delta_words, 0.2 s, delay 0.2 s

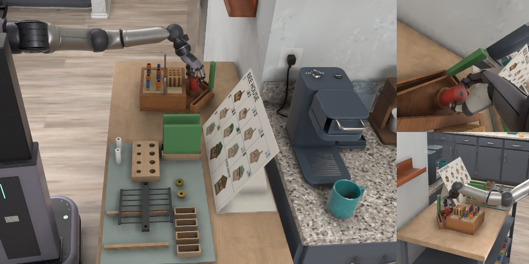R 43 987 1485, -2 100 -2, 86 1 -51, 34, tips 13 16 104, 20 62 105, 6 62 105, -8 36 47. Base. Camera 1897, 4 65 76, 100 -6 0

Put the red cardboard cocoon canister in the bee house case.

R left 1 down 5 close 15t501508499i500496499m500496499r500500500 B500500500
